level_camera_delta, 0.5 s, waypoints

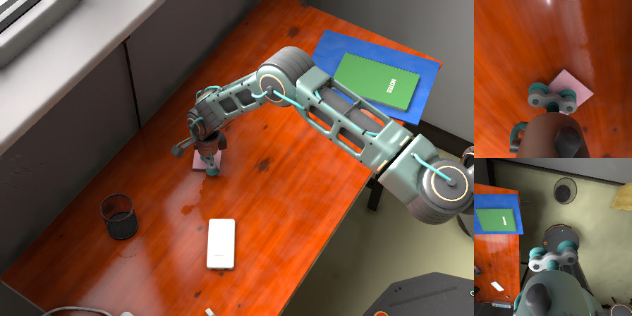R 719 1000 1143, -1 100 0, 99 1 -17, 40. L -91 1398 982, 1 100 0, -35 1 94, 0. Camera 1414, -1 81 58, 100 1 0

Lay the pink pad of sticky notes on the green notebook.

R501500500 L500509499500500500500
